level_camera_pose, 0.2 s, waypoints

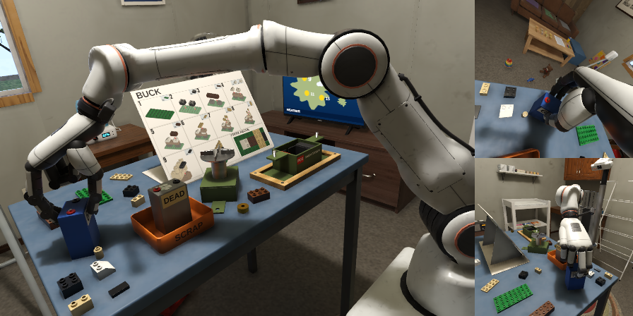R -354 303 547, 0 100 0, -97 0 -25, 41, tips 22 37 176, 33 99 177, 9 100 177, -14 57 90, -30 56 81. Base. Camera 398, -3 37 93, 100 9 0
R412576387500600500403500475041t500500500i500500500m500500500r500500500l500500500 B500500500

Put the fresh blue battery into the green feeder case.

R411573387500600500403500475026t502529492i499487497m499487495r500500496l501501497
